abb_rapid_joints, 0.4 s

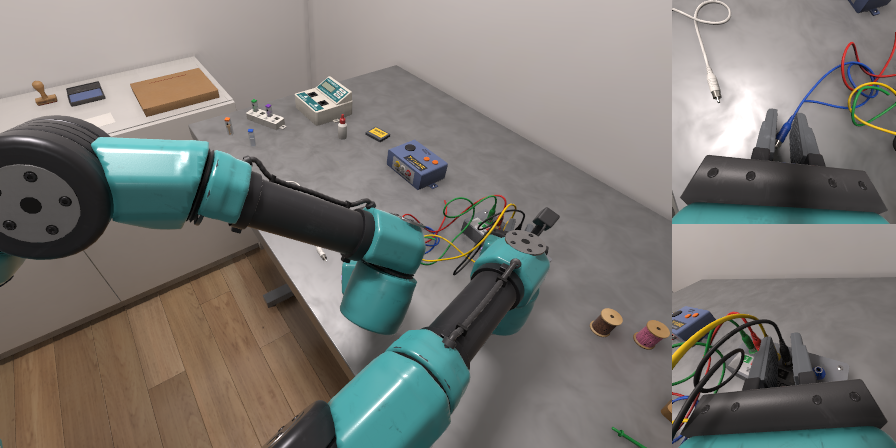R joints -4 82 19 65 15 92, 1020 -90 60, 91 37 -16, 38 -93 0, 20. L joints -20 65 64 102 -65 110, 777 43 23, 51 58 -64, 76 -65 1, 19. Camera 466 -251 567, 44 55 -72, 78 -63 0
T_ROB_R: MoveAbsJ [-4.1,81.7,18.8,65.2,14.6,92.4], vmax, fine, tool0;
T_ROB_R: g_MoveTo 19.6;
T_ROB_L: MoveAbsJ [-20.3,64.6,64.1,101.8,-65.3,109.6], vmax, fine, tool0;
T_ROB_L: g_MoveTo 19.2;

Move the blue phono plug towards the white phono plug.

T_ROB_L: MoveAbsJ [-20.2,64.5,64.2,101.9,-65.3,109.5], vmax, fine, tool0;
T_ROB_L: g_MoveTo 55.7;
